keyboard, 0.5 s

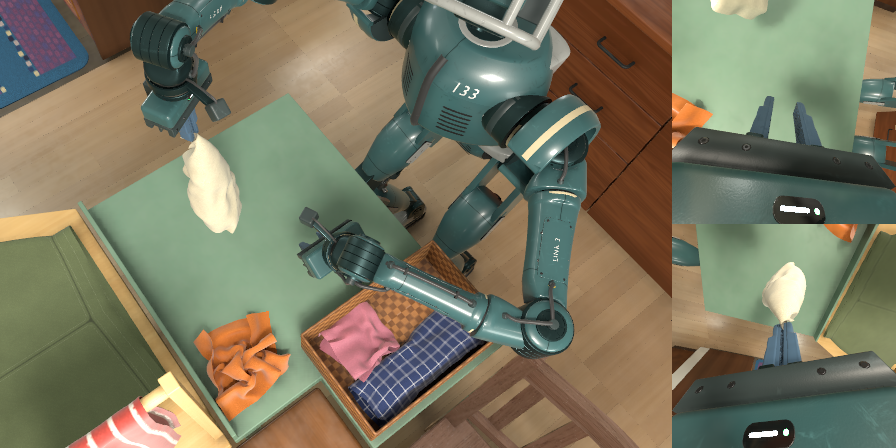R -193 869 557, 0 100 0, -41 0 -91, 2. L 6 1104 471, -35 81 47, 79 -2 61, 29. Base. Camera 1212, 4 91 42, 100 -4 0

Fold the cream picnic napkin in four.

R> a5 f12 s15 q18 x2 L> d6 r1 s3 k5 l4
